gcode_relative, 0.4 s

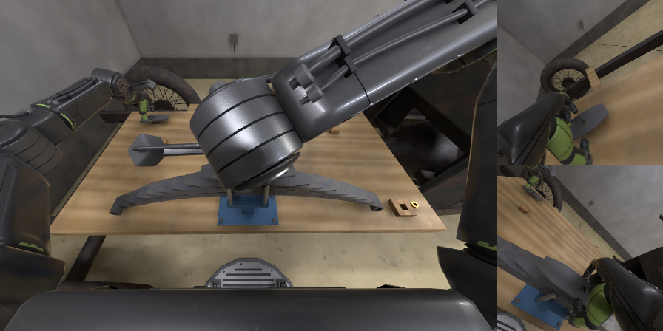R 297 2 185, 1 -8 -100, 100 0 1, 23, tips 16 21 106, 16 74 108, 6 45 63, -10 43 56, -22 42 51. L 695 409 38, 0 0 -100, -98 -18 0, 33, tips 15 -14 109, 15 -80 110, 6 -43 74, -10 -40 66, -21 -39 59. Base. Head 0 52. Camera 98 2 466, 61 0 -79, 0 -100 0

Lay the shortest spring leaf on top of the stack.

T1 G91 G1 X0.0 Y0.1 Z-6.0 A0.0 B0.0 C0.0 S7.7
T2 G91 G1 X0.0 Y0.0 Z0.0 A0.0 B0.0 C0.0 S33.6
